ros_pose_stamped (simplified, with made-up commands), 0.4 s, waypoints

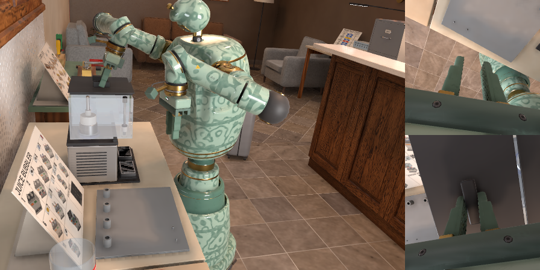R 445 -41 388, 32 -9 -94, -25 -97 0, 17. L 358 381 350, -1 0 -100, 0 -100 0, 26. Base. Camera 815 1262 762, -50 -78 -38, -86 50 10
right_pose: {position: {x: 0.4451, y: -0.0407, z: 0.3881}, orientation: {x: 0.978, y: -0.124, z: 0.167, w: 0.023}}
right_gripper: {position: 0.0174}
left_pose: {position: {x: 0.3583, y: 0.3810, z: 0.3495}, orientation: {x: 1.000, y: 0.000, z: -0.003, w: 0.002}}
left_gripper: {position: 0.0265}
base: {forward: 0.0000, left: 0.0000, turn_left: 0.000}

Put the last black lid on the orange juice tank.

right_pose: {position: {x: 0.4458, y: -0.0398, z: 0.3715}, orientation: {x: 0.978, y: -0.124, z: 0.166, w: 0.023}}
right_gripper: {position: 0.0004}
base: {forward: 0.0002, left: 0.0001, turn_left: 0.000}
